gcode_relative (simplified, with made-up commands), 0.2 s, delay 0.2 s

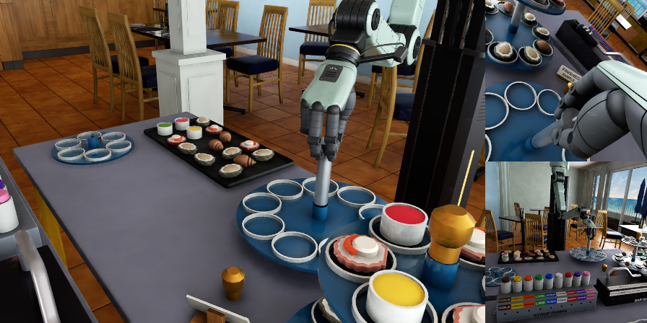R 529 387 203, 0 1 -100, 78 63 1, 16, tips 21 37 148, 31 68 150, 9 76 151, -13 49 72. Base. Camera 903 1034 517, -27 -86 -43, -96 29 1

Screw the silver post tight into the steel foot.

G91 G1 X-0.2 Y-0.1 Z-0.1 A-0.2 B-0.1 C-14.6 S1.0
M100 (ring) 0.0 0.8 -1.9
